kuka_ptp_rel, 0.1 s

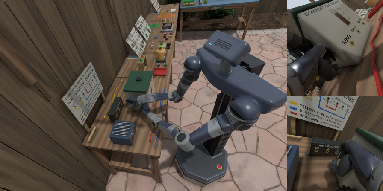R joints 42 23 -46 103 -28 -78 68, 556 -344 944, 44 -14 -89, 45 -82 35, 6, tips 17 32 107, 18 62 108, 6 44 75, -10 40 66, -21 39 60. L joints -18 59 -99 47 55 17 -1, 453 -330 855, 31 -64 -71, 3 75 -66, 4, tips 17 -32 107, 18 -59 107, 6 -43 74, -10 -40 66, -21 -39 60. Torso joints 588. Base. Camera 595 499 1868, -14 -69 -71, -93 33 -14

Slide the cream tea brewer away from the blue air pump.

R: PTP_REL {A1 0.89, A2 -0.38, A3 0.35, A4 0.14, A5 0.55, A6 0.82, A7 -0.85}
R: GRIP(6.3)
L: PTP_REL {A1 -0.81, A2 -0.20, A3 0.82, A4 -0.42, A5 0.14, A6 -0.40, A7 -0.60}
L: GRIP(6.6)
